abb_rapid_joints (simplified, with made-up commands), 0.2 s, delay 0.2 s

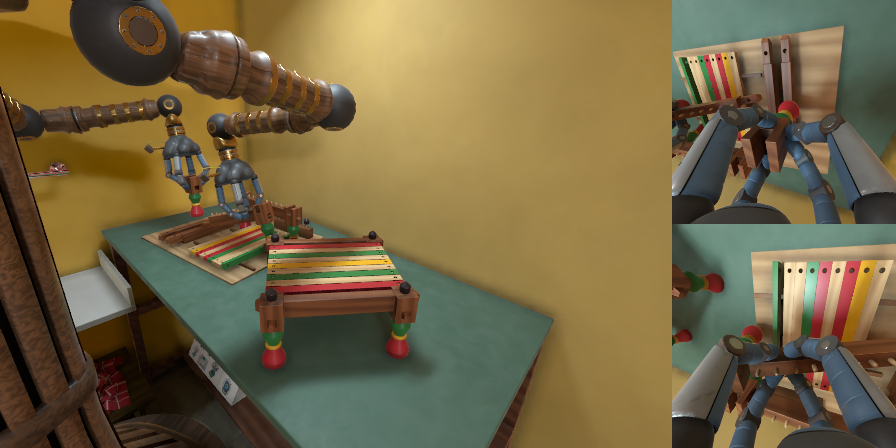R joints 27 79 -103 108 77 -98 54, 565 -86 145, -7 -29 -96, 87 46 -20, 24, tips 0 -23 175, 20 -7 175, -4 21 175, -20 7 175. L joints 52 67 -85 101 82 -92 -19, 657 205 189, -10 -25 -96, -41 89 -19, 28, tips 0 15 172, 32 6 176, -10 -32 175, -10 4 169. Torso joints 387. Base. Camera -311 -667 517, 89 27 -37, 31 -95 3
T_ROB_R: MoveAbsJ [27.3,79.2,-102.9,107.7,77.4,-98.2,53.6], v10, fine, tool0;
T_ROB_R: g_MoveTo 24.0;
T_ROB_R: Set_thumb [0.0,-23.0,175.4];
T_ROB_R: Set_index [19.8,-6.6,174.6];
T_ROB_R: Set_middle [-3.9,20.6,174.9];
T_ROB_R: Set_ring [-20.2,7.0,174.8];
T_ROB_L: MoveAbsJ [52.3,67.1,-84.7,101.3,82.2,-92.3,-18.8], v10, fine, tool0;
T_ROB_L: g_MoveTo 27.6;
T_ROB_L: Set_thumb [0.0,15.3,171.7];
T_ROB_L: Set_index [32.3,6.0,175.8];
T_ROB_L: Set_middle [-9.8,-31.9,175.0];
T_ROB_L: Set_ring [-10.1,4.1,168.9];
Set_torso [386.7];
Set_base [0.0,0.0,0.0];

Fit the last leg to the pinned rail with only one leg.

T_ROB_R: MoveAbsJ [41.9,79.8,-97.8,120.3,77.4,-91.7,50.9], v300, fine, tool0;
T_ROB_R: g_MoveTo 8.9;
T_ROB_R: Set_thumb [-1.0,1.0,159.4];
T_ROB_R: Set_index [-9.3,19.5,152.6];
T_ROB_R: Set_middle [14.2,-10.3,153.0];
T_ROB_R: Set_ring [8.8,-19.0,152.8];
T_ROB_L: MoveAbsJ [50.5,66.5,-84.9,103.1,81.4,-92.0,-15.4], v150, fine, tool0;
T_ROB_L: g_MoveTo 12.4;
T_ROB_L: Set_thumb [-1.0,12.2,170.7];
T_ROB_L: Set_index [-3.7,-10.9,152.8];
T_ROB_L: Set_middle [10.3,3.1,152.0];
T_ROB_L: Set_ring [5.8,0.2,156.9];
Set_base [0.0,-0.1,0.0];
